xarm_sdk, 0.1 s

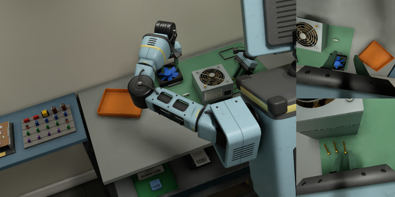R 583 -52 23, -5 49 -87, 100 9 0, 17. L 560 295 222, 1 -1 -100, 3 100 -1, 52. Base. Camera -572 575 1235, 69 -10 -71, -26 -96 -13
right.set_servo_cartesian([582.6, -51.8, 23.2, -179.7, -29.8, 95.3])
right.set_gripper_position(132)
left.set_servo_cartesian([560.1, 295.3, 221.6, -179.6, 0.3, 178.3])
left.set_gripper_position(399)
base.move(0.0, 0.0, 0.0)

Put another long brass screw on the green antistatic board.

right.set_servo_cartesian([583.0, -48.8, 49.2, -180.8, -29.5, 97.3])
right.set_gripper_position(135)
left.set_servo_cartesian([560.5, 295.4, 221.4, -179.6, 0.3, 178.3])
base.move(-0.1, 0.1, 0.0)
